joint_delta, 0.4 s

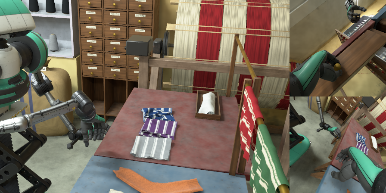R joints 82 51 -76 106 99 -67 -40, 462 -96 877, 0 -8 -100, 1 100 -8, 40, tips 15 19 125, 21 74 125, 4 74 125, -12 75 122, -28 77 109. L joints -5 37 -33 84 38 61 -23, 447 216 712, 96 -14 -23, -20 24 -95, 7, tips 15 -36 123, 21 -60 126, 4 -56 124, -13 -54 122, -28 -55 110. Torso joints 210. Base. Camera 845 -1105 1513, -15 91 -39, 98 18 3

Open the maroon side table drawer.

R500500500501500500501499t500501500i500500500m500499500r500500500l500500500 L442518507537501527482493t502481493i499515495m500502499r500499501l500500500 B500500500
